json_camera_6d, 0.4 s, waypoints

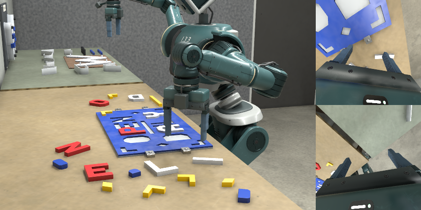R -211 -346 2134, 0 97 25, 25 -24 94, 110. L 73 75 1165, 0 97 25, 91 10 -40, 88. Base. Camera 422, 0 -97 -25
{"right": {"position": [-0.211, -0.346, 2.134], "rotation": [-0.967, -0.060, 0.246, 0.253, -0.242, 0.937], "gripper": 0.110}, "left": {"position": [0.073, 0.075, 1.165], "rotation": [0.412, -0.228, 0.882, 0.911, 0.104, -0.399], "gripper": 0.088}, "base": [0.000, 0.000, 0.000]}

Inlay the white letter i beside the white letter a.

{"right": {"position": [-0.211, -0.345, 2.134], "rotation": [-0.967, -0.060, 0.246, 0.253, -0.242, 0.937], "gripper": 0.110}, "left": {"position": [0.118, 0.102, 1.121], "rotation": [0.185, -0.243, 0.952, 0.983, 0.047, -0.179], "gripper": 0.088}, "base": [0.000, 0.000, 0.000]}
